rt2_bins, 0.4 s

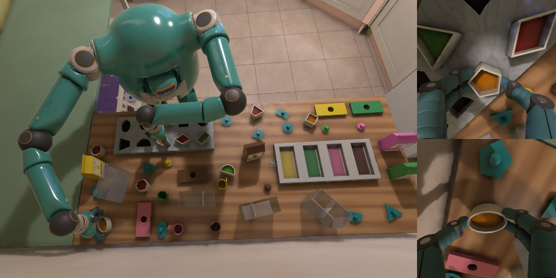R 592 -382 897, 1 0 -100, -99 -12 -1, 51, tips 0 -36 145, 12 32 146, -12 33 146. L 322 -72 899, 0 0 -100, 93 38 0, 39, tips 0 28 145, 12 -27 146, -12 -29 147. Base. Camera 740 67 1841, -36 5 -93, 29 95 -6

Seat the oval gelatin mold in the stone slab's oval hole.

0 132 144 174 130 129 128 182 128 128 128 128 127 128 128 127 128 128 128 130 128 128 128 150 128 137 128 128 119 128 128 119 128 128 128 128
